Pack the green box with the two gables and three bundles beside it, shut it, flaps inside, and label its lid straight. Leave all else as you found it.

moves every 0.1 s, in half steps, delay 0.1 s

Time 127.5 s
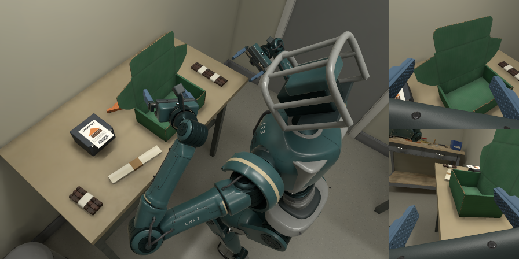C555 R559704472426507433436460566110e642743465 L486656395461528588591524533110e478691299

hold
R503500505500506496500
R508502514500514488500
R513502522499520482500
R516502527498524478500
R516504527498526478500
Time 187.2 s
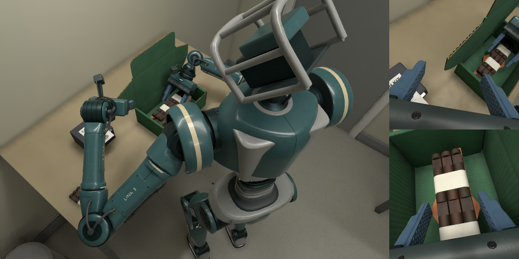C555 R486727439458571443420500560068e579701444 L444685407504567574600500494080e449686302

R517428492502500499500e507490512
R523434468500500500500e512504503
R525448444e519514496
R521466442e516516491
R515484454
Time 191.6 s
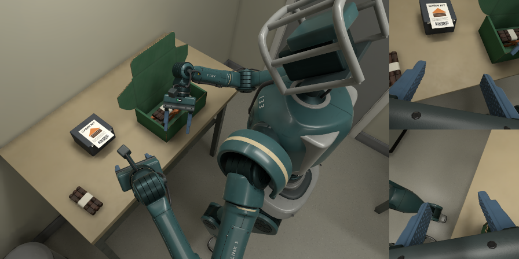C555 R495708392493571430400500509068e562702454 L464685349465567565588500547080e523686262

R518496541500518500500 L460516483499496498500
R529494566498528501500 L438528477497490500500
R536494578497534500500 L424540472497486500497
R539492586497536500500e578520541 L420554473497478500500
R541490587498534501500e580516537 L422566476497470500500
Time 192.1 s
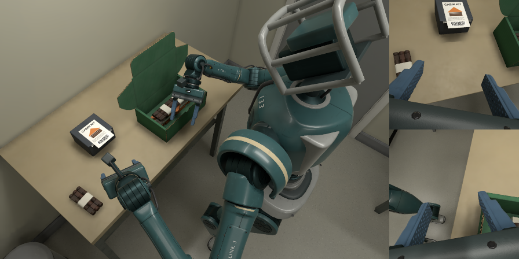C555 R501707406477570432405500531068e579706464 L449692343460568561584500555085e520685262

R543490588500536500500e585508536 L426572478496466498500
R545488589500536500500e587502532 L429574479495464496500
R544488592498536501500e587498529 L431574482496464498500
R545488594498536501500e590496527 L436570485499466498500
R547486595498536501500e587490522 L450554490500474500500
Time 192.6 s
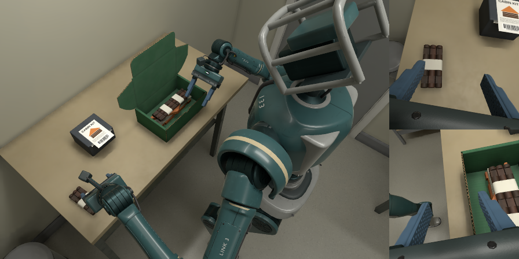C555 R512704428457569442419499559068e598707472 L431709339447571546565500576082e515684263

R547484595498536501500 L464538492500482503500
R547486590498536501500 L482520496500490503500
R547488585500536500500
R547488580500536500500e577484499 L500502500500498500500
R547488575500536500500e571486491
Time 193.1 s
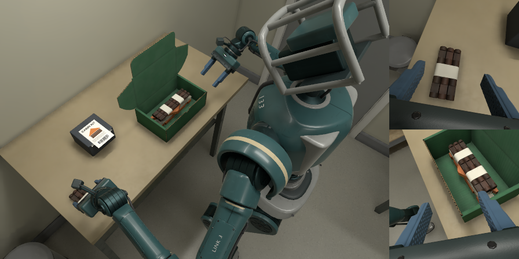C555 R524701453439568459444500583068e621703476 L423718337440571538554500584082e512685265

R549490568500536500500 L500500500
R549492561500536500500
R550492553500536500500
R550492547500536500500
R546494541500532500500
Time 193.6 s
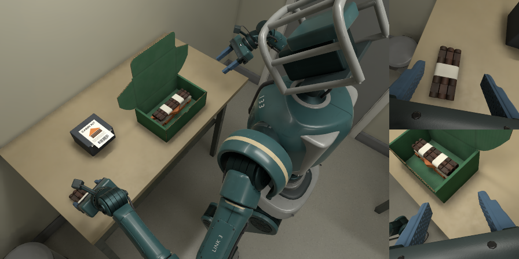C555 R539698472428567484478500598068e643700470 L423718337440571537553500585082e512685266

R537496532500526500500
R522498519500516500500
hold
hold
hold
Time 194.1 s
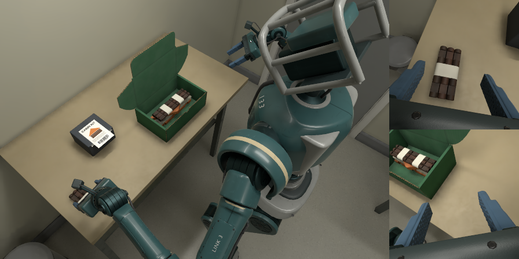C555 R545697478426567496494500600068e648701466 L423718337440571537553500585082e512685266

hold
L494516502500500500494
L486536505e488502507
L479552508e484506512
L476558508e483514518
L480556507
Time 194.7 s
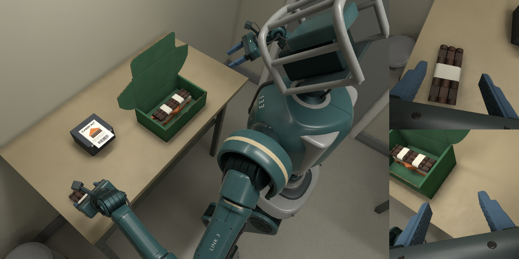C555 R545697478426567495494500600068e647701466 L420725338440571537553500585076e509686267

L488548507
L491540504
L492534503
L497520502
hold
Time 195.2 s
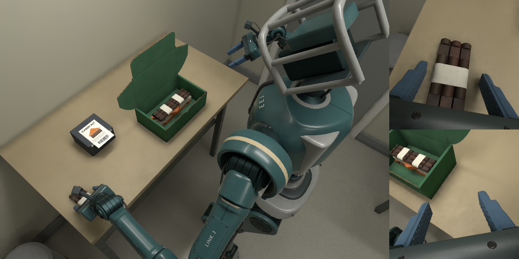C555 R545697478426567495494500600068e647701466 L416738340440571537553500585076e508692272

L500500500
L500500500500500500460
L500500500500500500460
L500500500500500500461
hold
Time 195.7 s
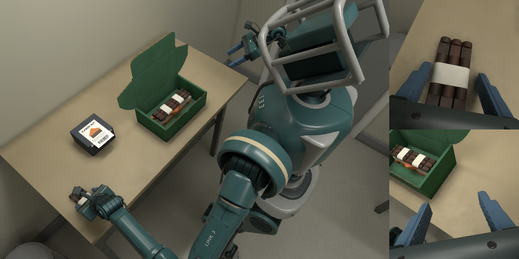C555 R545697478426567495494500600068e647701466 L416738340440571537553500585058e508692272

hold
hold
L500498500
L500486500
L500472500
L498458501
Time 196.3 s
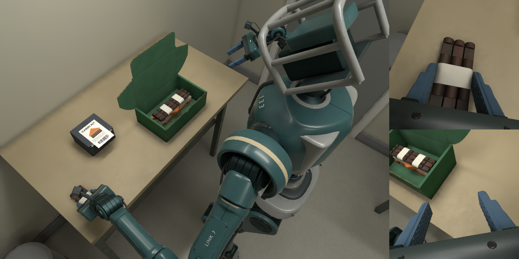C555 R545697478426567495494500600068e647701466 L416736340440571537553500585050e507690271

L498452501
L500456500
L500468500
L500482500
hold
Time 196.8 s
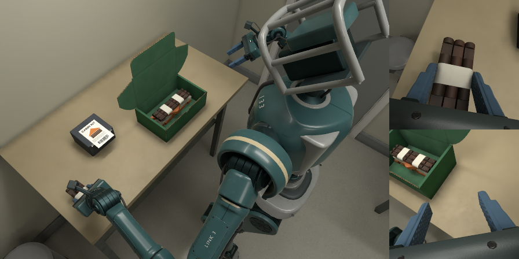C555 R545697478426567495494500600068e647701466 L416726340440571537553500585050e506686269

hold
hold
L514490515500508500500
L530478533502516499500
L547466552502526499500
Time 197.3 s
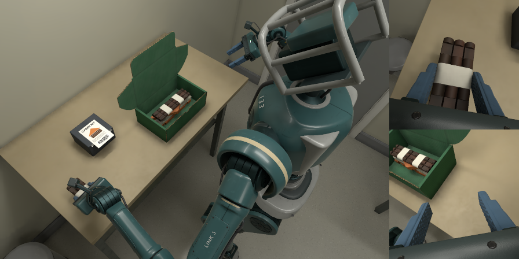C555 R545697478426567495494500600068e647701466 L418724342442571540557500582050e506686269

L557462565500534500500e486468491
L561460571500536500500e481466494
L563462573502538499500e476468501
L561462574502538499500
L562464576502538499500
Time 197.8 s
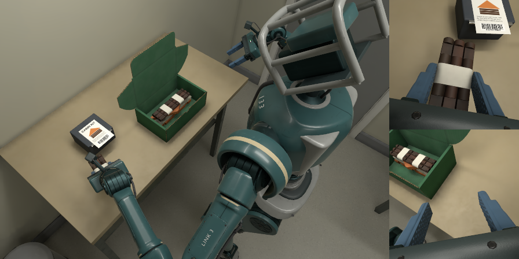C555 R545697478426567495494500600068e647701467 L434714360457571556579500561050e502678267

L562468576500538500500
L561472574500536500500
L562474576502536499500
L563478577502538499500
L563480577500538500500
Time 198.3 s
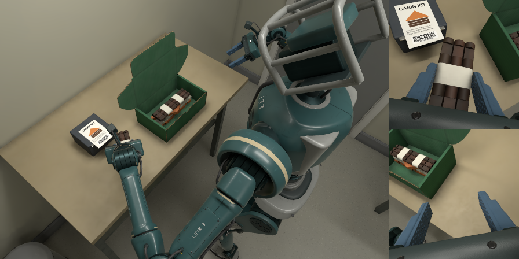C555 R545697478426567495494500600068e647701467 L450706380478571567595500531050e493677274

L563482580500538500500
L563488580502538499500
L560492580502538499500
L559494581500536500500
L557498582500536500500
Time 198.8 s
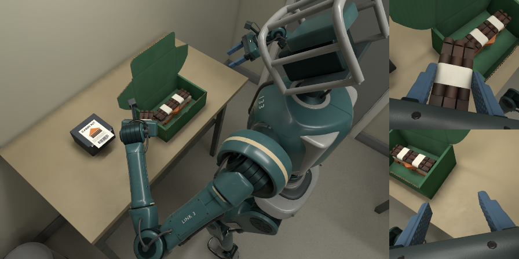C555 R545697478426567496494500600068e647701467 L469703404505571570600500492050e483691297

L554504585500538500500
L549508586502536499500
L545510586502536499500
L542514586500536500500
L538518587500536500500
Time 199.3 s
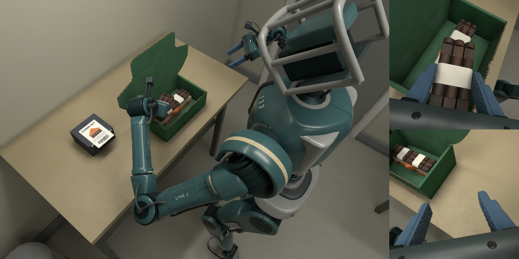C555 R545697478426567496494500600068e647701467 L481705425527571565592500462050e479696318

L534520585500534500500
L527516570500528500500
L519512548500520500500
L508506524
L502500506501502502500
